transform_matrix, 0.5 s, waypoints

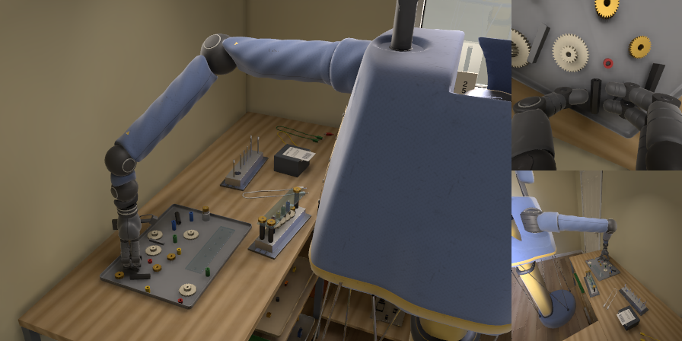R 795 -70 13, 0 0 -100, -49 87 0, 24, tips 0 -24 159, 15 23 160, -15 22 159. Base. Camera -69 1045 1127, 32 -80 -50, -93 -38 1
matrix: -0.870 -0.494 0.003 0.795 -0.494 0.870 0.001 -0.070 -0.003 -0.001 -1.000 0.013; gripper: 0.024; thumb: 0.000 -0.024 0.159; index: 0.015 0.023 0.160; middle: -0.015 0.022 0.159
base: 0.000 0.000 0.000

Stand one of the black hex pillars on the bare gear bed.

matrix: -0.870 -0.493 0.003 0.795 -0.493 0.870 0.000 -0.071 -0.002 -0.001 -1.000 0.012; gripper: 0.013; thumb: 0.000 -0.018 0.159; index: 0.015 0.016 0.160; middle: -0.015 0.016 0.161
base: 0.000 0.001 0.001
